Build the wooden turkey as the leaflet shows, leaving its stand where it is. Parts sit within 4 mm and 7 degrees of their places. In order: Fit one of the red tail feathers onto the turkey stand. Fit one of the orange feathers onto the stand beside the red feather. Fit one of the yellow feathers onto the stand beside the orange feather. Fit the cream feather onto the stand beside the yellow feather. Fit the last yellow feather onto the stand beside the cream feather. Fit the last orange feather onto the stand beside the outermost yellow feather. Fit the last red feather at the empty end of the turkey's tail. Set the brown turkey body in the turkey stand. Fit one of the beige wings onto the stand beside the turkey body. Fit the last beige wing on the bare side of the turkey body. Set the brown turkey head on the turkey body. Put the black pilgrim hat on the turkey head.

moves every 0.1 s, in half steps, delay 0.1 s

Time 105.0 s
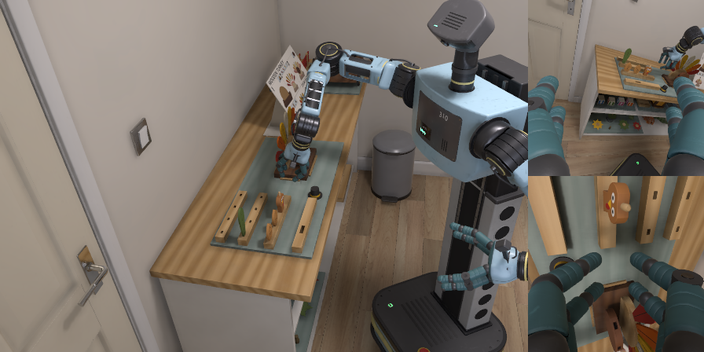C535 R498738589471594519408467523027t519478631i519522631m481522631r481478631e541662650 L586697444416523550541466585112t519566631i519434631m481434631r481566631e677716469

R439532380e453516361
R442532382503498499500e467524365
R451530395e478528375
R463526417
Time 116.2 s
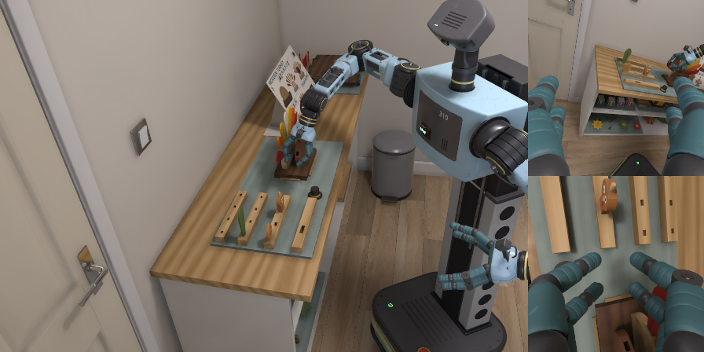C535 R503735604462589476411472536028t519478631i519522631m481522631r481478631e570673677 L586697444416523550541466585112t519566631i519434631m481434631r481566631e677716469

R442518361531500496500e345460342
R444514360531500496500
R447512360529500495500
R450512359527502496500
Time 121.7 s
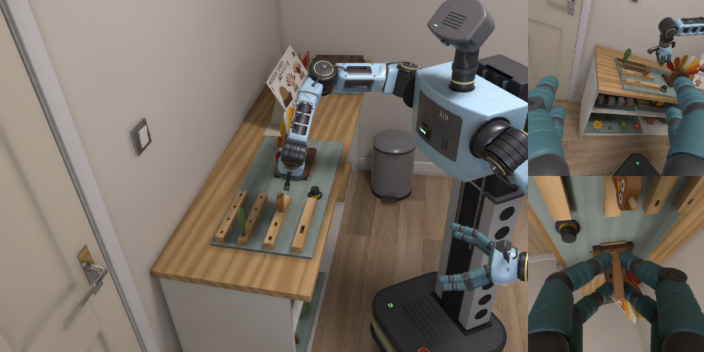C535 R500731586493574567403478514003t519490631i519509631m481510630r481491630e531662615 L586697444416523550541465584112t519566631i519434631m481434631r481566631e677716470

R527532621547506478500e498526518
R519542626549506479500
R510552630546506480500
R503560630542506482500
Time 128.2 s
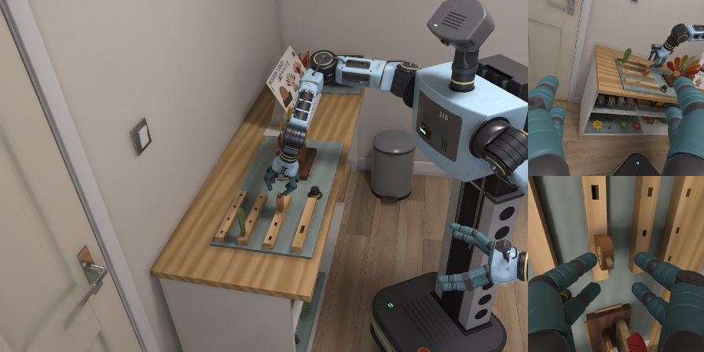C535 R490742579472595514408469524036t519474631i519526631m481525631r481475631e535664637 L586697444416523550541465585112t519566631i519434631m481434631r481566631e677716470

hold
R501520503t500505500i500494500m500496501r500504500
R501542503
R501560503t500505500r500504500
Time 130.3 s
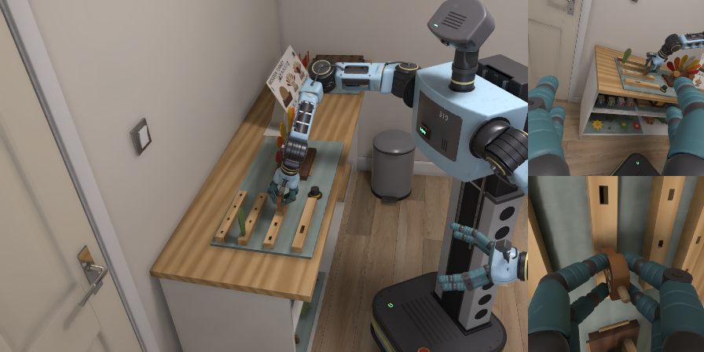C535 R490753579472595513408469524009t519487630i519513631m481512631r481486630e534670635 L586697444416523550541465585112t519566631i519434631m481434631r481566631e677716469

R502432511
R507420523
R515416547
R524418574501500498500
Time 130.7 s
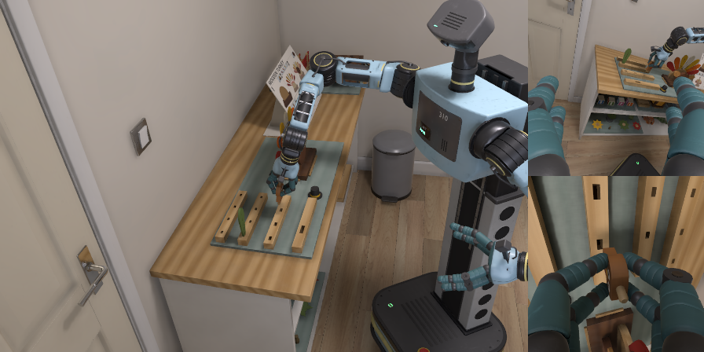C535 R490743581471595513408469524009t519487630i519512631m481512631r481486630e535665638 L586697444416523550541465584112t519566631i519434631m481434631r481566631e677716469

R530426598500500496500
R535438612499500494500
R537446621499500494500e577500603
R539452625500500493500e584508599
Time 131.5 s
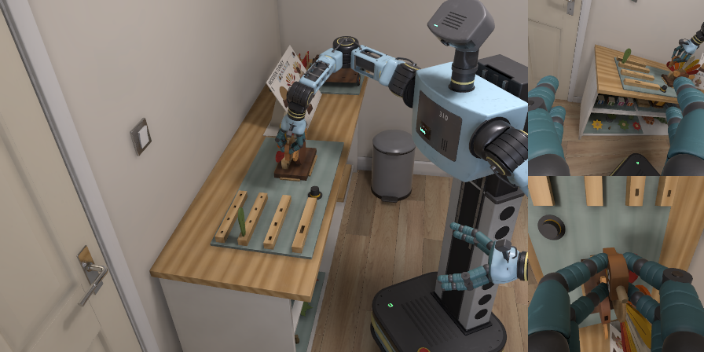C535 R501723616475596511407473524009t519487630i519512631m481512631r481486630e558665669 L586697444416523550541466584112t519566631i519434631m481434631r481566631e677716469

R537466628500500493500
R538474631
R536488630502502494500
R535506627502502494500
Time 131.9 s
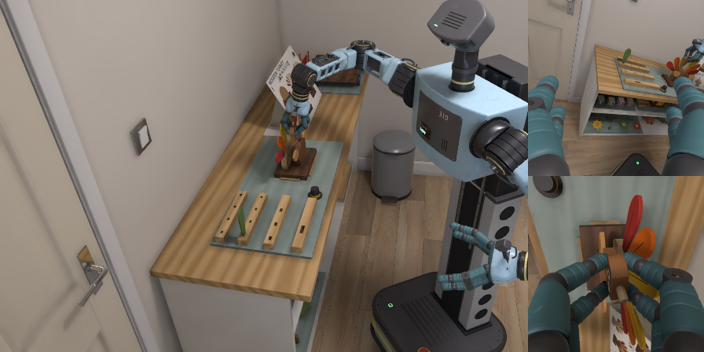C535 R506718636478597510406477524009t519487630i519512631m481512631r481486630e574673679 L586697444416523550541466584112t519566631i519434631m481434631r481566631e677716469

R532524610e576544515
R525534584e557534508
R516532553e538528503
R509522527e522512502
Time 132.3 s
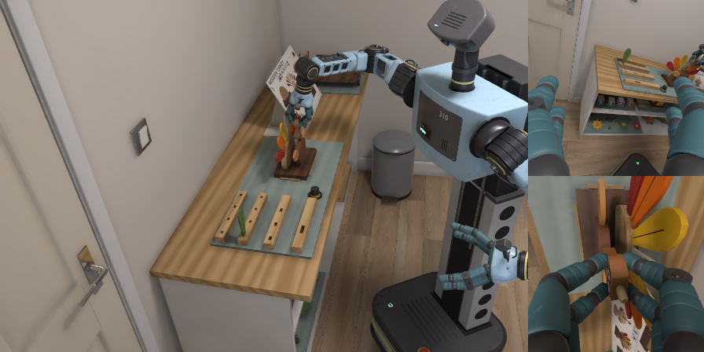C535 R511722653481598510405479525009t519487630i519512631m481512631r481486630e587680682 L586696444416523550541466585112t519566631i519434631m481434631r481566631e677716469

R504510512e507506500
hold
hold
hold
R503502499
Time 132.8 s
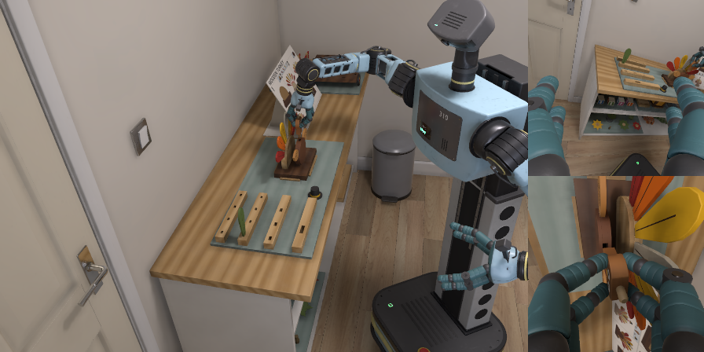C535 R511724655481598511405479525009t519487630i519512631m481512631r481486630e589682682 L586697444416523550541466585112t519566631i519434631m481434631r481566631e677716469

R503506499
R501510498499502502500
R501514498
R500514500
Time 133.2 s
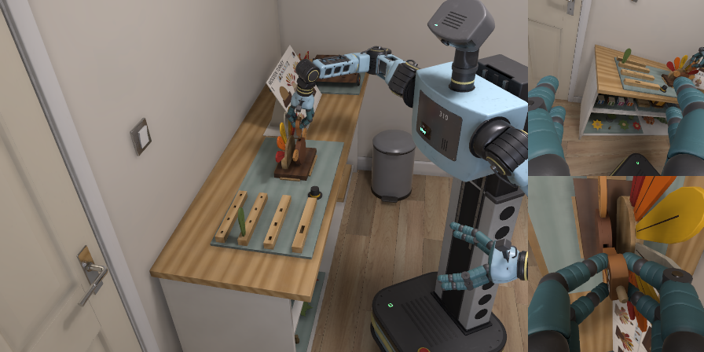C535 R511725655481598511406479525009t519487630i519512631m481512631r481486630e590682682 L586697444416523550541466585112t519566631i519434631m481434631r481566631e677716469

R502516501
R502514501
R503514499i500458466
R501514498
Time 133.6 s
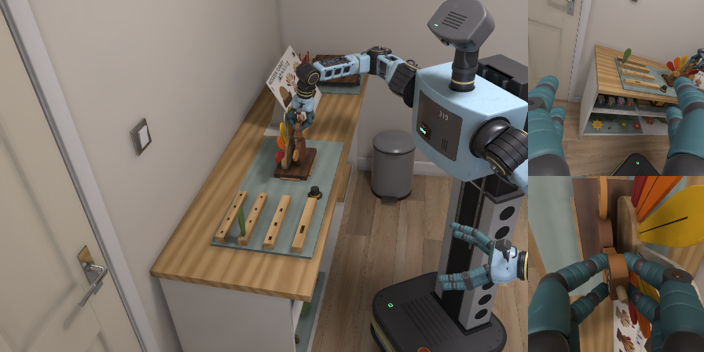C535 R511727655481598510406478526009t519487629i519512631m481512631r481486630e590682682 L586697444416523550541466585112t519566631i519434631m481434631r481566631e677716469

R500514500
R502514501
R502514501
R502516501
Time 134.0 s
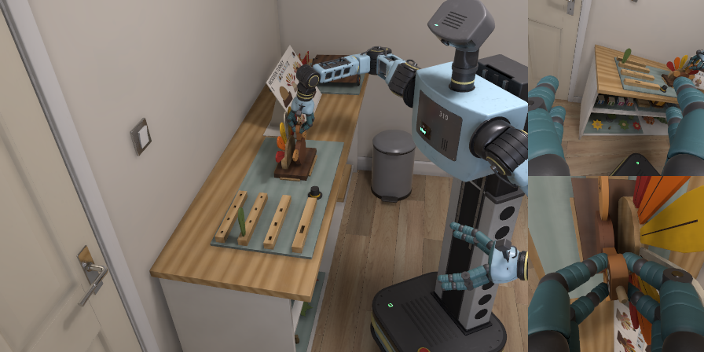C535 R511730655481598510406478526009t519487630i519512631m481512631r481486630e590682682 L586697444416523550541466585112t519566631i519434631m481434631r481566631e677716469

R502514501
R502510501
hold
hold
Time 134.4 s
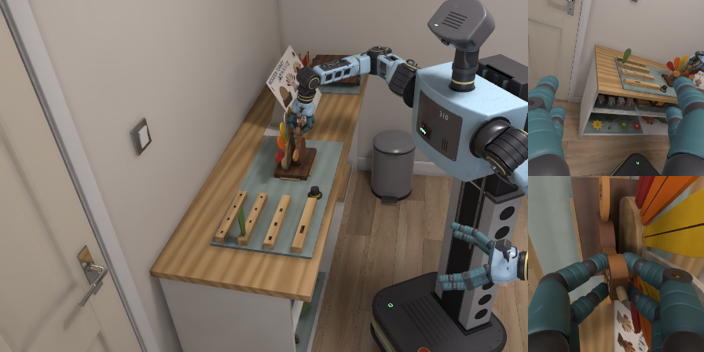C535 R511732655480598510406478526009t519487629i519512631m481512631r481486630e591682682 L586697444416523550541466585112t519566631i519434631m481434631r481566631e677716469

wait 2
R500502500499500502500t500515493i500475486m500476487r500523488
R500502500500500504500t500499500i500499500m500499500r500499500
R502500501502500508500t500498500i500502500m500502500r500498500
R502500501502500511500t500496500i500504500m500504500r500496500
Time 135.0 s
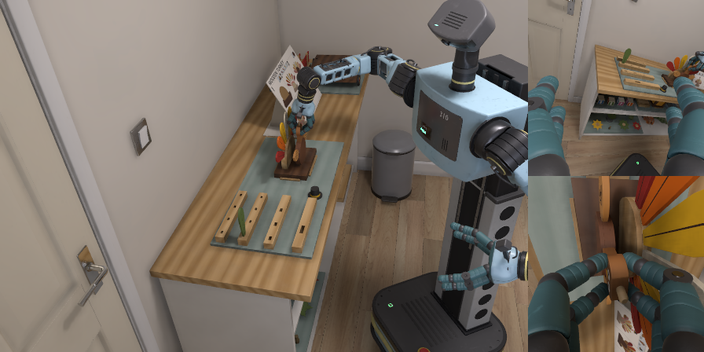C535 R512731655480597510406478526011t519486630i519513631m481513631r481486630e591682682 L586697444416523550541466585112t519566631i519434631m481434631r481566631e677716469

R503496499504500512500t500493500i500509499m500509499r500493500
R503492499504500512500t500491501i500510500m500510500r500492501
R503480499504498512500t500495501i500507500m500507500r500495501
R503468499i500503500
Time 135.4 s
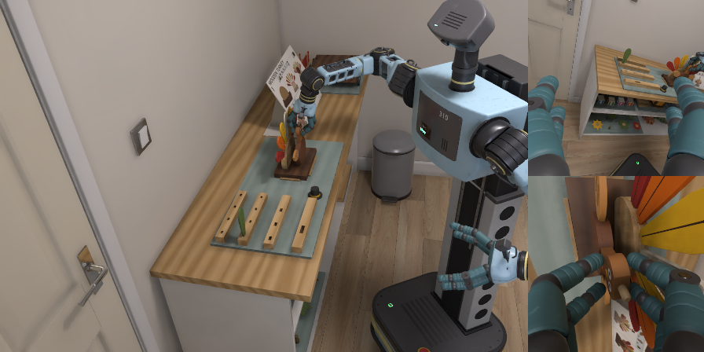C535 R512731655474596512408472525025t519479630i519521631m481520631r481479630e594683682 L586697444416523550541466585112t519566631i519434631m481434631r481566631e677716469

R503446495
R503430488e488500500
R508426469499500502500e478498498
R513438446e471494498
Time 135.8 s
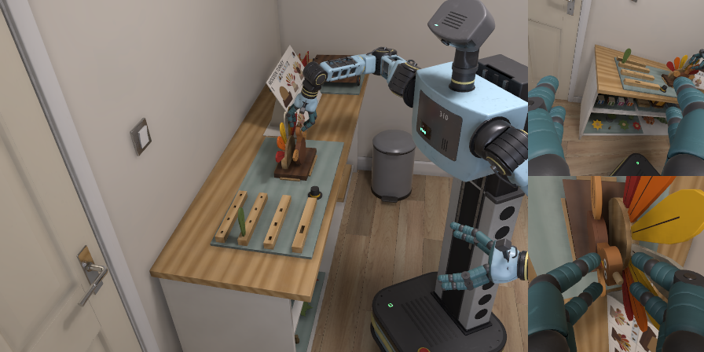C535 R512724654470595513408468524030t519477631i519523631m481523631r481477631e595683683 L586696444416523550541466585112t519566631i519434631m481434631r481566631e677716469

R520468420498500499500
R526500400497500498500
R529532388
R530554386497500498500
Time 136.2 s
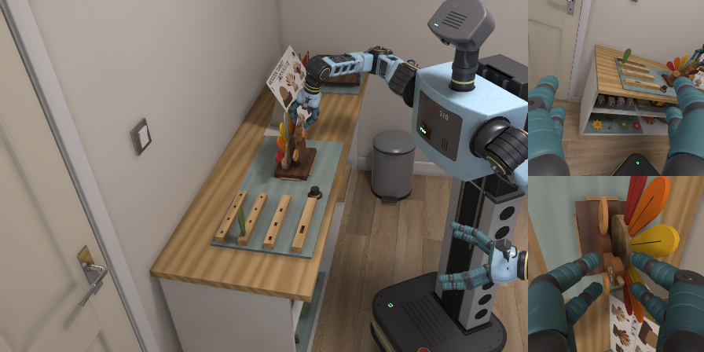C535 R514717643470595512409468525030t519477631i519523631m481523631r481477631e589681682 L586696444416523550541466585112t519566631i519434631m481434631r481566631e677716469

R529570388494500498500
R527580394
R523592401494500498500
R518602409
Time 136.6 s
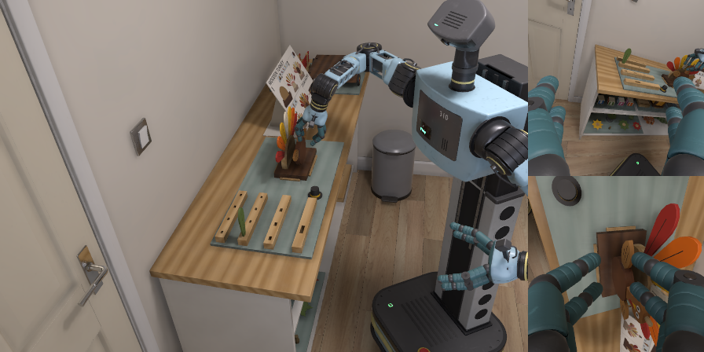C535 R518727625471595511409469525030t519477631i519523631m481523631r481477631e579676681 L586697444416523550541466585112t519566631i519434631m481434631r481566631e677716469

R513606413494500498500
R511602419
R510586433494498498500
R509566449e439506459
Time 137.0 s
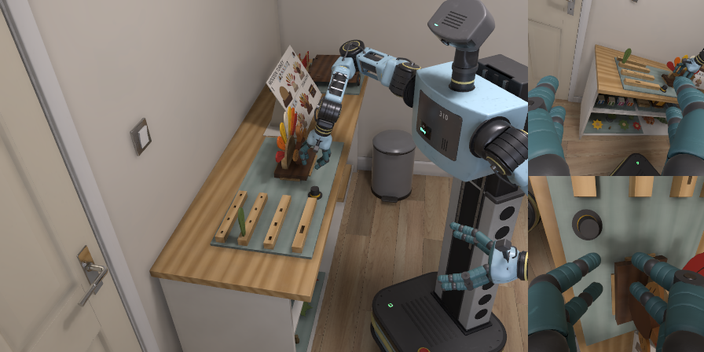C535 R520743611471595510408470526030t519477631i519523631m481523631r481477631e564671674 L586697444416523550541466585112t519566631i519434631m481434631r481566631e677716469

R506542468e467510474 Le498504499
hold
hold
hold
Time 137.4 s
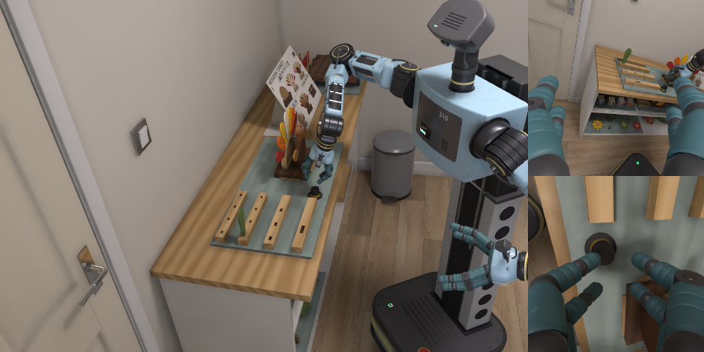C535 R521751604472596508408471526030t519477631i519523631m481523631r481477631e556672668 L586697444416523550541466585112t519566631i519434631m481434631r481566631e677717469

R502500501
hold
R502512501t500504500i500496500m500495500r500505500
R502538501
R502562501t500504500i500496500r500505500
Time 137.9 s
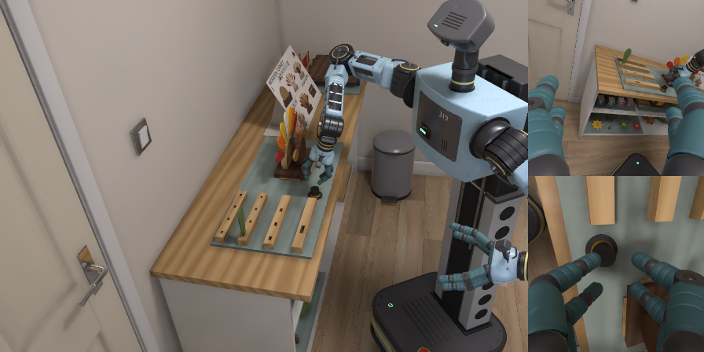C535 R521752604472596508408471526029t519478631i519523631m481523631r481478631e556672668 L586697444416523550541466585112t519566631i519434631m481434631r481566631e677717469

R502578501500500500500t500504500i500496500m500495500r500505500
R502572501t500504500i500496500m500495500r500505500
R503554502t500504500i500496500m500495500r500505500e488524485
R503532502t500504500i500496500m500495500r500505500e496516495
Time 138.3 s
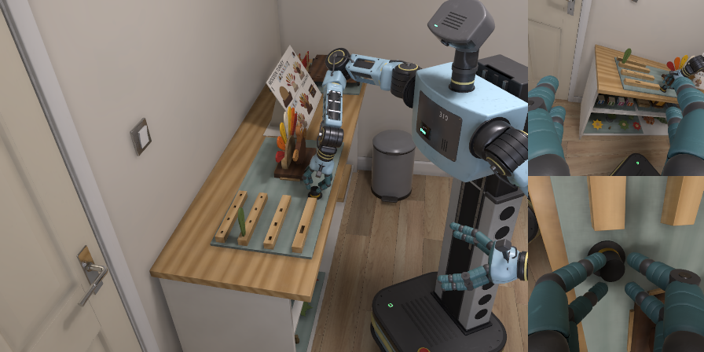C535 R521763604472596508408471526018t519483631i519518631m481517631r481484631e552675665 L586697444416523550541466585112t519566631i519434631m481434631r481566631e677717469

Rt500504500i500496500m500495500r500505500e501514498
Rt500504500i500496500m500500501r500505500
Rt500504500i500501500m500501500r500500499
Rt500501500i500496499m500495498r500503499
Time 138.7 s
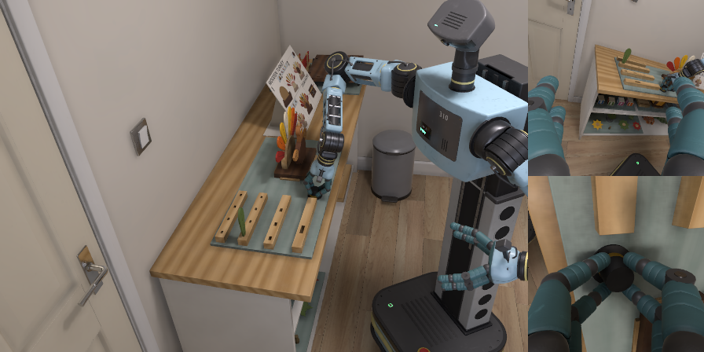C535 R521767604472596508408471526011t519487631i519515631m481514632r481488631e552677664 L586697444416523550541466585112t519566631i519434631m481434631r481566631e677716469

Rt500504498i500490496m500488495r500508496
Rt500507497i500484494m500483493r500513495
Rt500507496r500513494
Rm500490496r500510496
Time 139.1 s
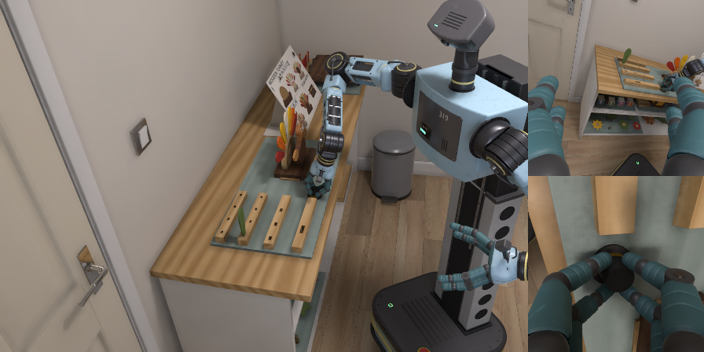C535 R521767604472596508408471526009t519489630i519514631m481509630r481492630e552678664 L586697444416523550541466585112t519566631i519434631m481434631r481566631e677717469

Rt499507497i500487495m500494498r500506498
hold
hold
R502488501
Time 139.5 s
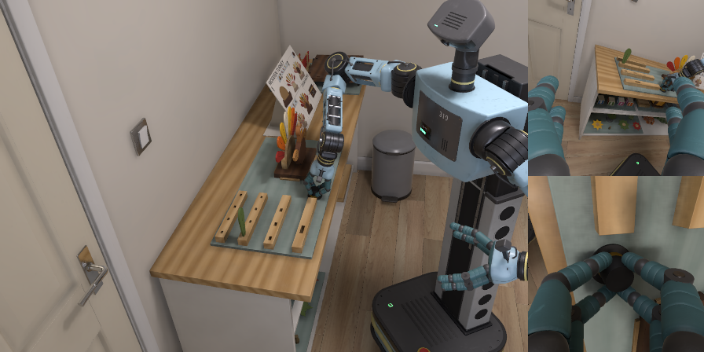C535 R521767604472596508408471526008t519489630i519514631m481508630r481494629e552678664 L586697444416523550541466585112t519566631i519434631m481434631r481566631e677717469

R501470503
R499444513
R496422528499500497500
R493406545
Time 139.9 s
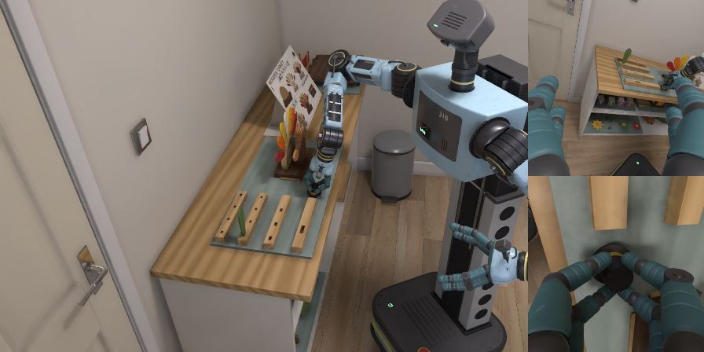C535 R521762605472596508408471526008t519489630i519513631m481507630r481493630e554676666 L586697444416523550541465585112t519566631i519434631m481434631r481566631e677717469

R490394560499500494500
R488390571499500494500
R488388575500500493500
R487388580500500493500
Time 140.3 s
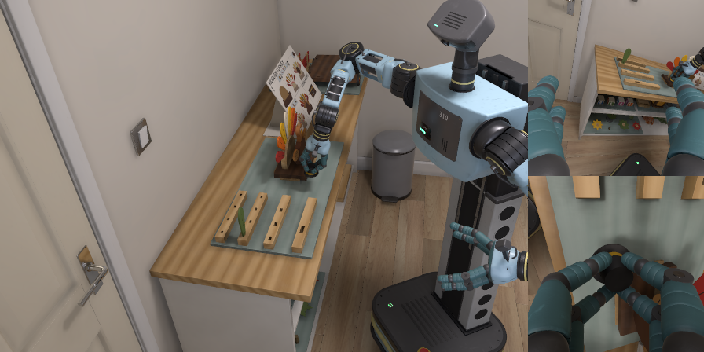C535 R519745614474596507407474526008t519489630i519513631m481507630r481493630e566673675 L586697444416523550541466584112t519566631i519434631m481434631r481566631e677717469

R486390581500500493500i501487494
R486392586500502493500
R485396587498502492500
R485400595e543510511
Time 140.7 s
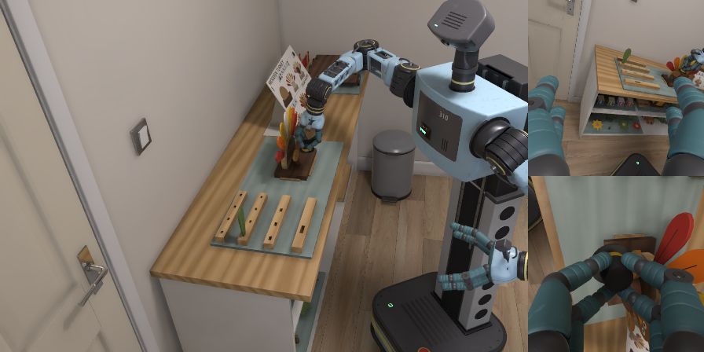C535 R517727627478597506406477527008t519489630i519513630m481507630r481493630e578673680 L586697444416523550541466584112t519566631i519434631m481434631r481566631e677717469

R482408600499500494500e533512507
R481428609499500494500e532514506
R480452610499500494500i501487494m501495498r501506497e526512504
R484482596
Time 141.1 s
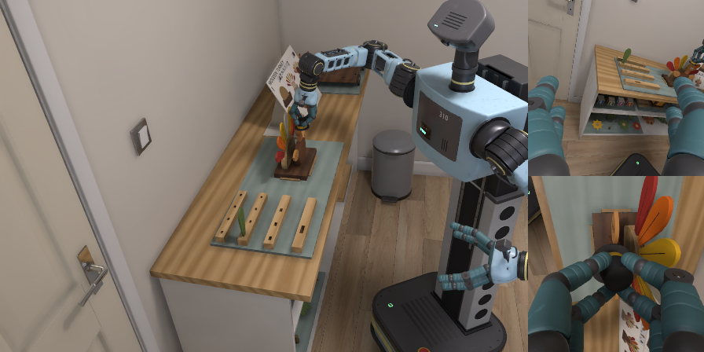C535 R514713643481598504406481527008t519489630i519513630m481507630r481493630e585675682 L586696444416523550541466585112t519566631i519434631m481434631r481566631e677717469

R488504575502500497500
R494510546
hold
R499502509
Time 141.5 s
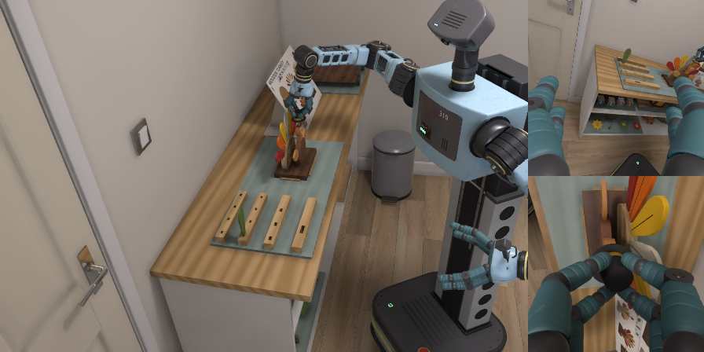C535 R512713654483599504405483527008t519489630i519513630m481507630r481493630e588677683 L586696444416523550541466585112t519566631i519434631m481434631r481566631e677716469

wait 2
Ri501486494m501495498r501506498
Ri501486494m501496498r501506498
Ri501486494m501496498r501506498
R501498498i501486493m501496498r501506497
Ri501486493m501495498r501506497
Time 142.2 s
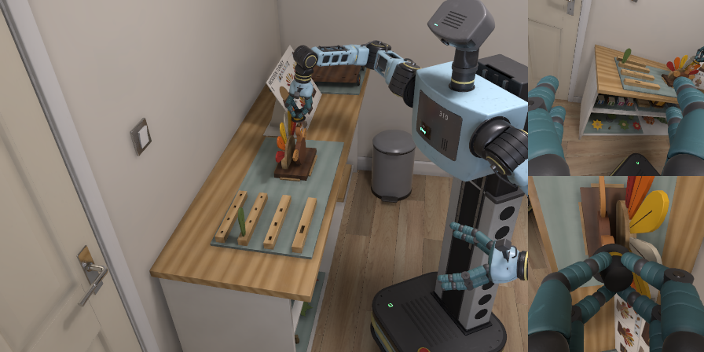C535 R512713655483598505405483527008t519489630i519513630m481508630r481493630e588676683 L586697444416523550541466585112t519566631i519434631m481434631r481566631e677716469

R501498498i501486493m501495498r501505497
Rt499508497i501486494m501496499r501505498
Ri501486494m501496499r501505498
Ri501486494m501496499r501506498
Ri501486494m502496498r502506498
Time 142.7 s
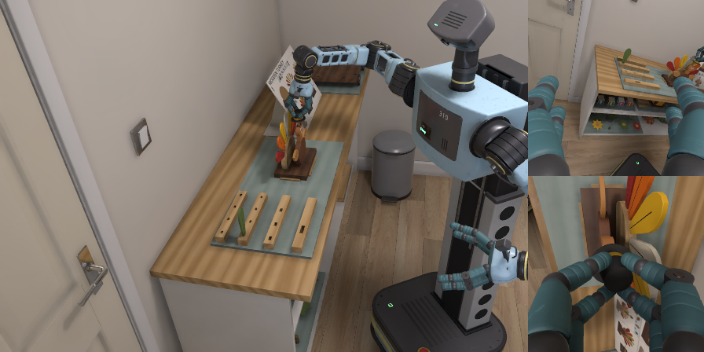C535 R511713655483598505405483527008t519489630i519513630m481507630r481493630e588676683 L586697444416523550541466585112t519566631i519434631m481434631r481566631e677716469

R503502499501500503500i501486494m502496498r502506498
R503506502501500506500i502486494m502496498r502506497
R503510502505500508500i502486494m502496498r502506497
R505512503504502509500i502486493m502496498r502505497
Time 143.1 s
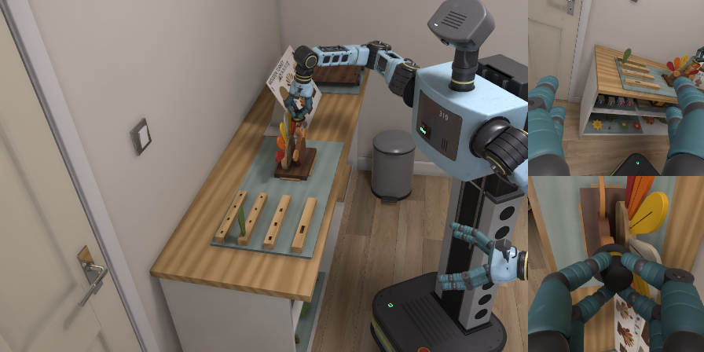C535 R512714655482598505405482527008t519489630i519513630m481508630r481493630e589677683 L586697444416523550541466585112t519566631i519434631m481434631r481566631e677716469

R503514502i502486494m502496499r502505498
R502514501i502486494m502496499r502505498
R502514501i502486494m502496499r502505498
R502516501i502486493m502496498r502506497
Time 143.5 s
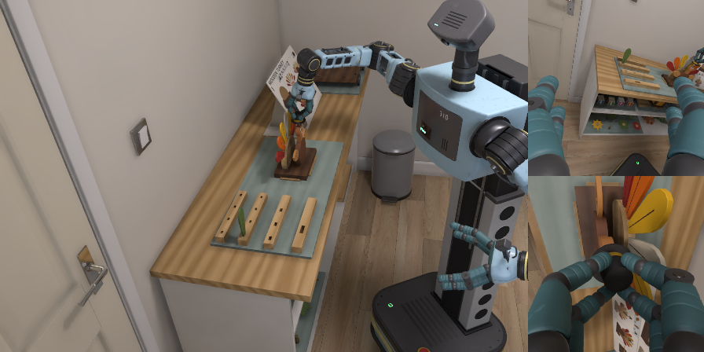C535 R512716655479597507407477527008t519489630i519513630m481508630r481493630e591677683 L586697444416523550541466585112t519566631i519434631m481434631r481566631e677716469

R502516501i502486493m502496498r502506497
R502514501i502486493m502496498r502506497
R503514499i502486494m502496499r502505498
R501514498i502486494m502496499r502505498
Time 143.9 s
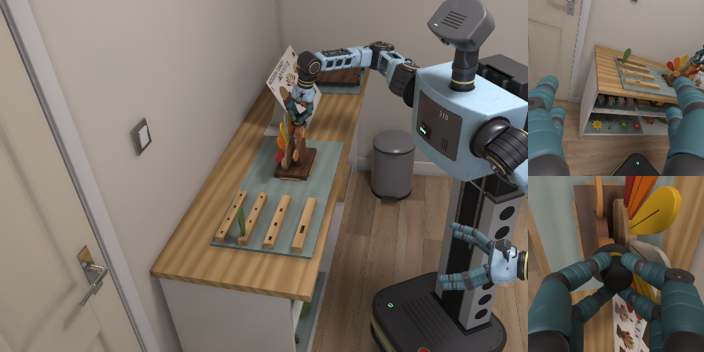C535 R512718655478597507407477527008t519489630i519513630m481507630r481493630e592677683 L586697444416523550541466585112t519566631i519434631m481434631r481566631e677716469

R501514498i502486494m502496499r502505498
R500510500i502486494m502496499r502505498
Ri502486494m502496498r502505498
R502504501i502486494m502496498r502505498
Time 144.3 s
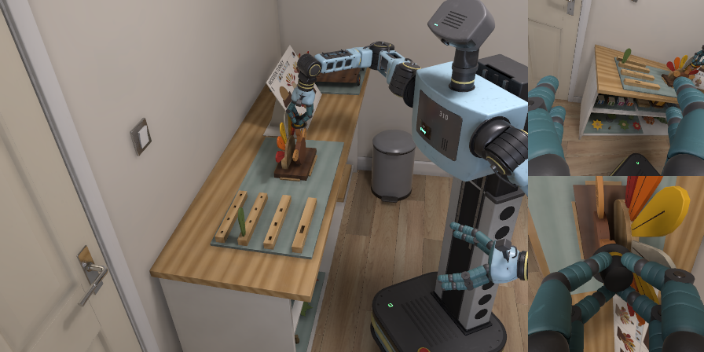C535 R512720655478597507407477527008t519489630i519513630m481507630r481493630e592677683 L586697444416523550541466585112t519566631i519434631m481434631r481566631e677716469

Ri502486494m502496498r502505498
Ri502486494m502497499r502505498
Ri502486494m502496499r502505498
Rt499505498i501491497m501498499r501503499
Rt500501500i500498500m500499500r500501500
R500502500t500498500i500502500m500502500r500498500
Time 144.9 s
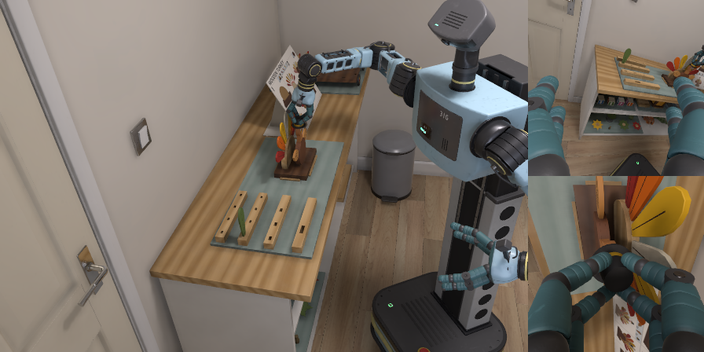C535 R512720655478597507407477527008t519489630i519513630m481508630r481493630e592677683 L586697444416523550541466585112t519566631i519434631m481434631r481566631e677716469

R499500502t500496500i500503500m500504500r500496500
R499498502t499491500i500508499m500511500r500488500
R502496501t499477500i500522499m500527500r500471500
R502488501t499469499i500529499m500535499r500463499
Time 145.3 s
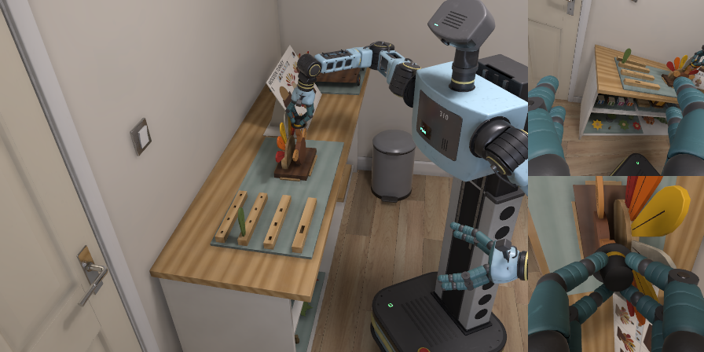C535 R512720655478597507407477527020t519483630i519519630m481514630r481487630e592677683 L586697444416523550541466585112t519566631i519434631m481434631r481566631e677716469

R503476499t500481500i500518500m500523500r500477500
R502460494t500493500i500507500m500510500r500490500
R502442478498500503500t500502501i500499501m500500501r500500501
R503426454496500507500e476498497
